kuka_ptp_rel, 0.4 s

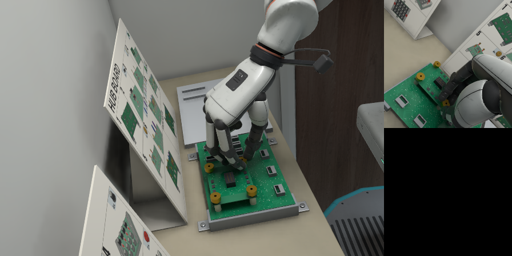R joints -22 -8 125 -5 30 -11, 520 212 59, -1 1 -100, 92 39 0, 6, tips 15 53 176, 33 78 178, 8 82 178, -14 57 83, -30 58 75. Torso joints 393. Camera 529 809 561, 11 -82 -57, -99 -2 -17

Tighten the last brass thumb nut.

PTP_REL {A1 -6.30, A2 0.43, A3 -0.38, A4 -29.20, A5 6.27, A6 41.49}
GRIP(0.0)
SET_thumb({thumb_x 3.1, thumb_y 0.3, thumb_z -0.5})
SET_index({index_x 0.9, index_y 1.2, index_z -0.3})
SET_middle({middle_x 0.4, middle_y -2.2, middle_z -1.4})
SET_ring({ring_x -0.8, ring_y 2.3, ring_z -3.4})
SET_little({little_x -0.5, little_y 1.7, little_z -3.3})
